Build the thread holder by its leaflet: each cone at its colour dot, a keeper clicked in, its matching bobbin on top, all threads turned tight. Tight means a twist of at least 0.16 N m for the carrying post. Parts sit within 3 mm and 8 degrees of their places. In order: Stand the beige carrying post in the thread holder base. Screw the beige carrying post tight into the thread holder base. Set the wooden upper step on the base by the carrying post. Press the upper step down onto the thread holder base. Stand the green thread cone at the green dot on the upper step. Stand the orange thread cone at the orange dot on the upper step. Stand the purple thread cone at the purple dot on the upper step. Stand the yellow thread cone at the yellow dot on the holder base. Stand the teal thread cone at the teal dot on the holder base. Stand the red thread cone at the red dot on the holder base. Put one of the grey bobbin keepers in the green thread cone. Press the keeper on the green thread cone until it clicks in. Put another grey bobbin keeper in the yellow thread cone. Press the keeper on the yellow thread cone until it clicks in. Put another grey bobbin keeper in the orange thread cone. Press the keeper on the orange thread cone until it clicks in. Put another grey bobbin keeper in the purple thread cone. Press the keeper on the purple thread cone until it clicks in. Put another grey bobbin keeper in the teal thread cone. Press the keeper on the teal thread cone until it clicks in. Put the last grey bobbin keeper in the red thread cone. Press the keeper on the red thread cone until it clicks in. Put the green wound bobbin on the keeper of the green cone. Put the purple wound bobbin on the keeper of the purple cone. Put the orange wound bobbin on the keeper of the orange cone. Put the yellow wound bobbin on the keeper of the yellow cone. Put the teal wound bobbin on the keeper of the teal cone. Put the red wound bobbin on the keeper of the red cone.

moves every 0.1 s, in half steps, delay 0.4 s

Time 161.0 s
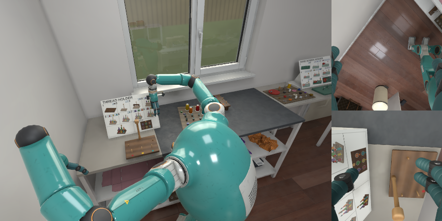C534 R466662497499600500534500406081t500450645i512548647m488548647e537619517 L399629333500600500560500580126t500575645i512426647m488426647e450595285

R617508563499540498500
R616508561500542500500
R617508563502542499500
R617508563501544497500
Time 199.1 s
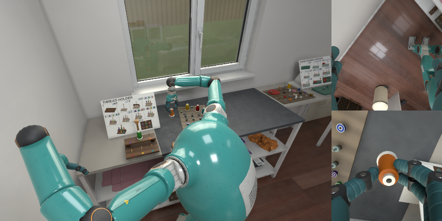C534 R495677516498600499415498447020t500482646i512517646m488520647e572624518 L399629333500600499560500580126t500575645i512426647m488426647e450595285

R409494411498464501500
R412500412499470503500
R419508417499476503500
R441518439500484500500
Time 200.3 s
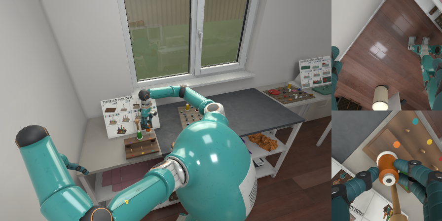C534 R454677475499600498457498410020t500482646i512518646m488520647e518635511 L399629333500600500560500580126t500575645i512426647m488426647e450595285

R504510500
R502512499
R500512500
R500512500
R500510500
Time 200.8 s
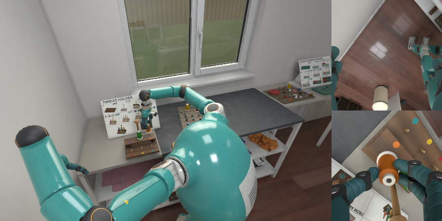C534 R454678474497600498457497410020t500482646i512518646m488520647e519635512 L399629333500600500560500580126t500575645i512426647m488426647e450595285

R500512500
R500512500
R502512499
R502512499
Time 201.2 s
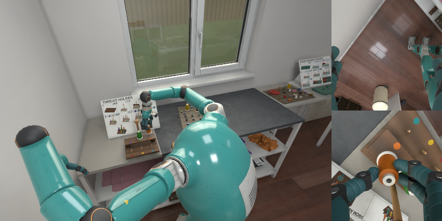C534 R455680474497600498457497410020t500482646i512518646m488520647e520637512 L399629333500600500560500580126t500575645i512426647m488426647e450595285

R500512500
R500510500
R500510500
R500512500
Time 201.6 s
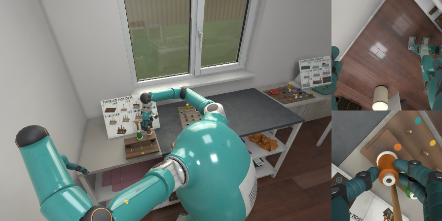C534 R455683474497600498457497410020t500482646i512518646m488520647e520638512 L399629333500600500560500580126t500575645i512426647m488426647e450595285

R498512501
R498510501
R500508500
R502506499
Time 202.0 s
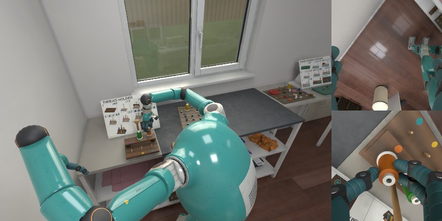C534 R455685474497600498457497410020t500482646i512518646m488520647e520639512 L399629333500600500560500580126t500575645i512426647m488426647e450595285

R500506500
R500508500
R500508500
R500500500
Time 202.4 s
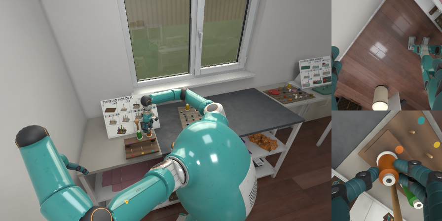C534 R455688474497600498457497410020t500482646i512518646m488520647e520641512 L399629333500600500560500580126t500575645i512426647m488426647e450595285

hold
hold
hold
hold
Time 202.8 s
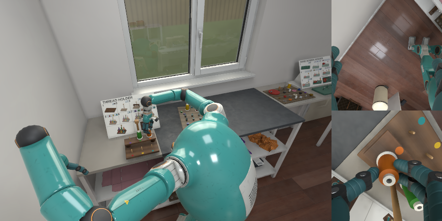C534 R455688474497600498457497410020t500482645i512518646m488520647e520641512 L399629333500600500560500580126t500575645i512426647m488426647e450595285

hold
R500502500t500512496i500491497m500488496
Rt500504499i500497499m500496499
R500500500t500499500i500501500m500501500
R500496500t500498500i500502500m500502500
R501478502t500497500i500503500m500503500
R506458503500502500500t500496500i500504500m500504500
R531444510499508498500t500490499i500510500m500509499
R559442520501512497500m500507499
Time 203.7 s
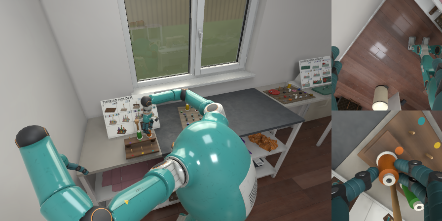C534 R455688474497600498457497410023t500480646i512519646m488521647e520641512 L399629333500600500560500580126t500575645i512426647m488426647e450595285

R588454531498518497500t500494500
R609474536497524495500
R618490540497530495500
R619500541496532493500
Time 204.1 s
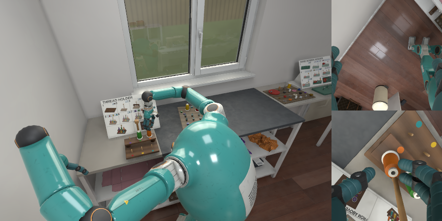C534 R459679476497600498453497412037t500473645i512526646m488528647e522637513 L399629333500600500560500580126t500575645i512426647m488426647e450595285

R618506540496534493500e637466504
R618510540496536493500
R619514541494538494500
R619516541494538494500
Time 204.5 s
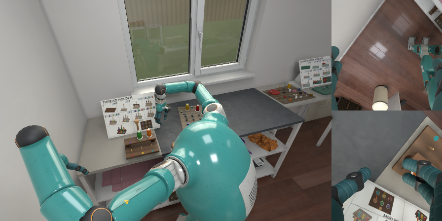C534 R482674484499600497437497422044t500469646i512530646m488530647e543632519 L399629333500600500560500580126t500575645i512426647m488426647e450595285

R618516540494538494500
R618518540494538494500
R619520541494538494500e595408399
R617520542494534497500e573422400
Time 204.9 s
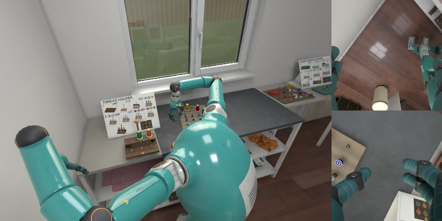C534 R508676492502600493419498442044t500469646i512530646m488530647e575623517 L399629333500600500560500580126t500575645i512426647m488426647e450595285

R616524541494532497500
R616528541495530496500
R610534537496524497500
R599538534497520499500
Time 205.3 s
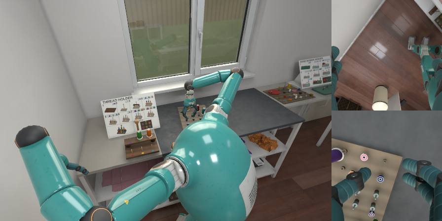C534 R534680501503599488406499467044t500469646i512530646m488530647e601604499 L399629333500600500560500580126t500575645i512426647m488426647e450595285

R571540525499514498500
R543536515501508497500
R517522506
hold
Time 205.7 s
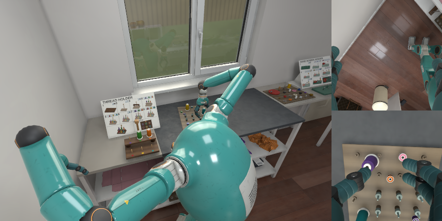C534 R555686508502599484401499485044t500469646i512530646m488530647e609593482 L399629333500600500560500580126t500575645i512426647m488426647e450595285

hold
hold
R500496500500486500500
R498494501500470500500
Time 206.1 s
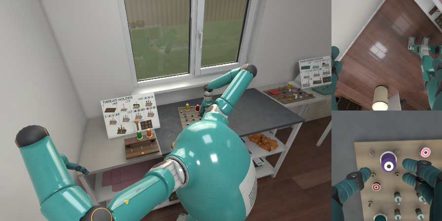C534 R566693512501599483400500492044t500469646i512530646m488530647e610592480 L399629333500600500560500580126t500575645i512426647m488426647e450595285

R496492500500452500500
R495492498498436501500
R496494500500428500500
R497500499499426498500
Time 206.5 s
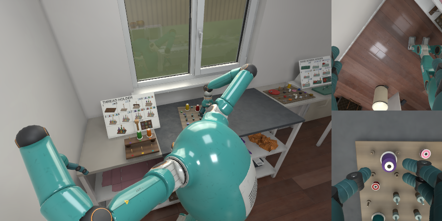C534 R566693512502599483401500488044t500469646i512530646m488530647e610592481 L399629333500600500560500580126t500575645i512426647m488426647e450595285

R496506497499428498500
R497510499500432500500e503512510
R499510498500446500500
R499508498500464500500
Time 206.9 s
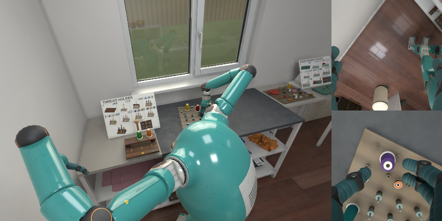C534 R565691512510599486419500441044t500469646i512530646m488530647e610593482 L399629333500600500560500580126t500575645i512426647m488426647e450595285

R500504500500482500500
hold
R500500500
hold
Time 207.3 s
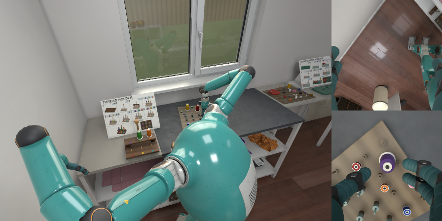C534 R565693512516598491453500412044t500469646i512530646m488530647e610596484 L399629333500600500560500580126t500575645i512426647m488426647e450595285

R500502500
R500514500
R500526500
R500536500
R500540500
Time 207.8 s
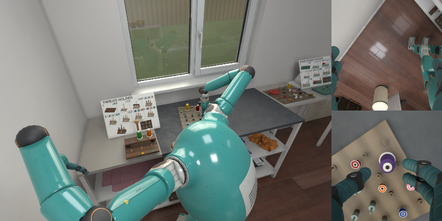C534 R565693512516598492457500410044t500469646i512530646m488530647e610596484 L399629333500600500560500580126t500575645i512426647m488426647e450595285

R500538500
R500530500
R500516500
hold
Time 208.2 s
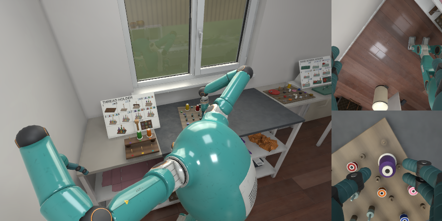C534 R565699512516598492457500410044t500469646i512530646m488530647e609597487 L399629333500600500560500580126t500575645i512426647m488426647e450595285

hold
R500500500
Rt500505500i500496500m500496500
Ri500495500m500495500
